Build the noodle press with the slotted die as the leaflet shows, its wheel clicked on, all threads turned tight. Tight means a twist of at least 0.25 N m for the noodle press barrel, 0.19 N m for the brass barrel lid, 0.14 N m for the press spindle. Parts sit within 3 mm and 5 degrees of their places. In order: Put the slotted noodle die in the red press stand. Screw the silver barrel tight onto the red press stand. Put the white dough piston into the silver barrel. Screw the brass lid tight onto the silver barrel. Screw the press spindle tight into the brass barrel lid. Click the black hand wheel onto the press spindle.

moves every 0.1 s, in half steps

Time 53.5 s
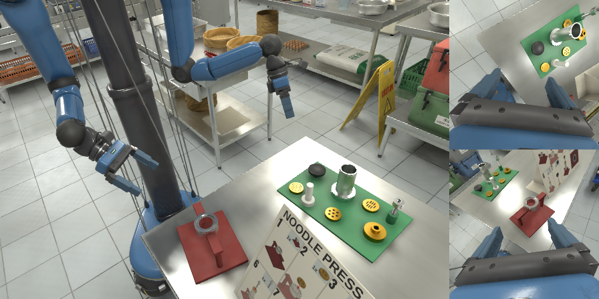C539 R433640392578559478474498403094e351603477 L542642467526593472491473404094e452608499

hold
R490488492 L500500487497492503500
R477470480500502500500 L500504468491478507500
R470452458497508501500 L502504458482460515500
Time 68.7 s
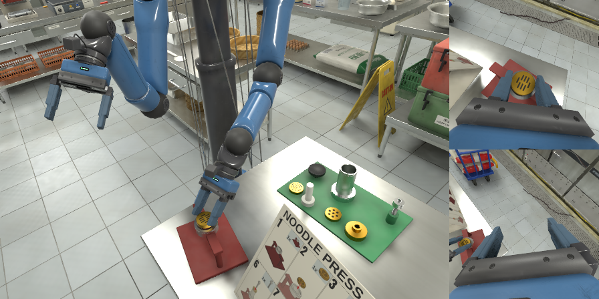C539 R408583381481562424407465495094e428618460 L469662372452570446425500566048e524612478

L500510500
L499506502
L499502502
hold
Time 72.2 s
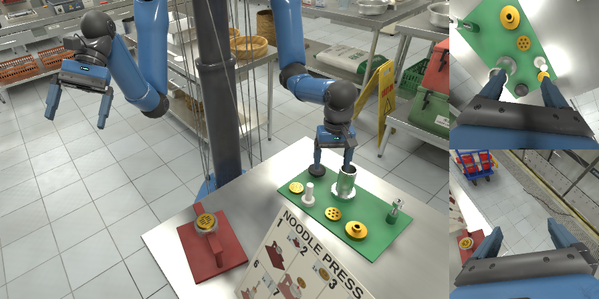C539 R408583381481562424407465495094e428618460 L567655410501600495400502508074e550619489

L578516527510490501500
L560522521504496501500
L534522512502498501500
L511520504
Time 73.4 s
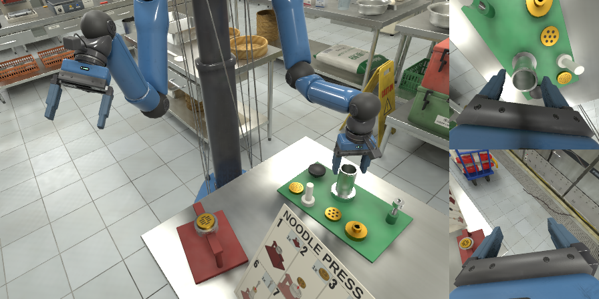C539 R408583382481562424407465495094e428618460 L581667415500600500400500503074e554618490

L500534500
L500526500
L500518500
L499510502
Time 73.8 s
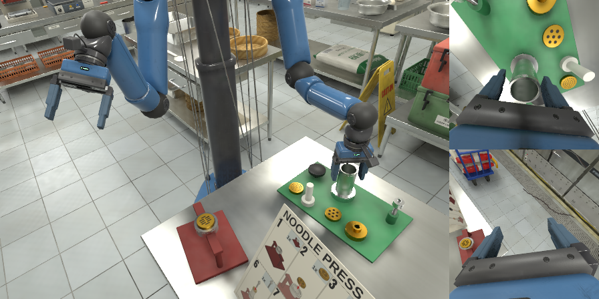C539 R408583381481562424407465495094e428618460 L581674415500600500400500503074e554619490

L500504500
hold
hold
L500498500500500500468
hold
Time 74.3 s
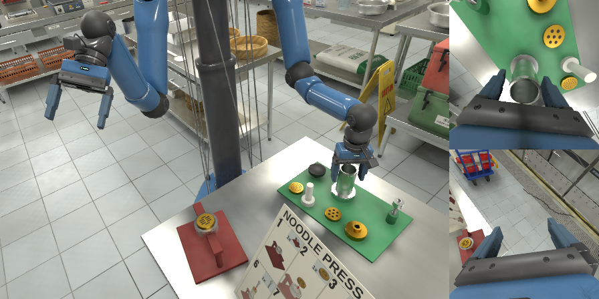C539 R408583381481562424407465495094e428618460 L581674415500600500400500503074e554619490

hold
L499500502
hold
hold
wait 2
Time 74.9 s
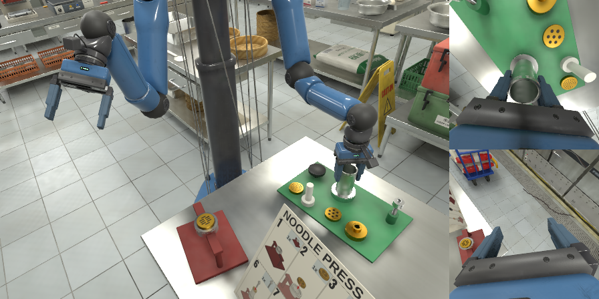C539 R408583381481562424407465495094e428618460 L581674415500600500400500503052e554619490

L496472499
L487440495500502500500
L469418487498504499500
L448408484498506499500
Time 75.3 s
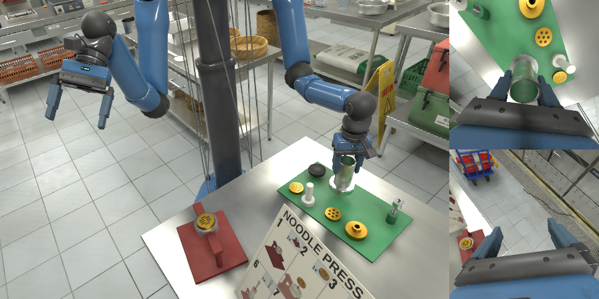C539 R409583381481562424407465495094e428618460 L576662413500600500400500505052e553618489

R497498503500502500500 L433412479496510499500
R497500501 L425422472491514497500
L420430468484516497500
L418434467480516497500
